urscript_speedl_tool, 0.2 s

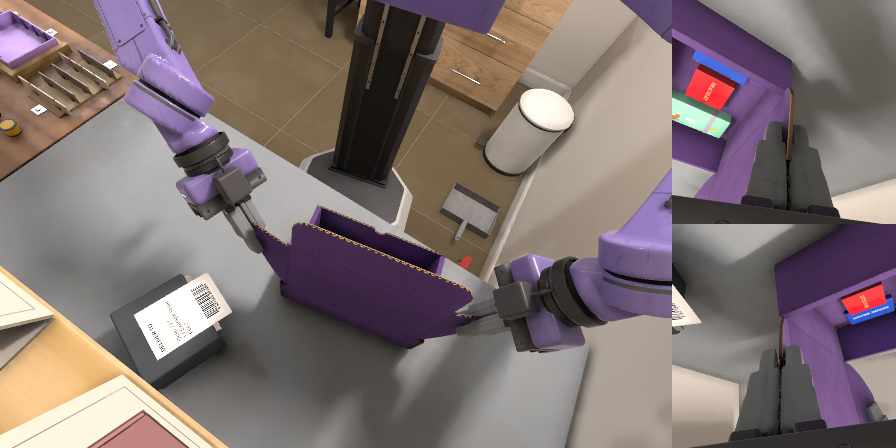R -57 469 213, 47 74 -49, 71 2 70, 6. L 227 448 99, -38 92 -4, 5 -2 -100, 6. Base. Camera 618, 10 88 46, 99 -12 0

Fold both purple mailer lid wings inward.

speedl(in_tool([0.005, 0.046, 0.003, 0.52, -0.06, 0.50]), a=5) # right
rq_move(255) # right
speedl(in_tool([0.000, -0.032, 0.001, -0.33, -0.05, -0.66]), a=5) # left
rq_move(255) # left
set_base([0.000, 0.000, 0.00])
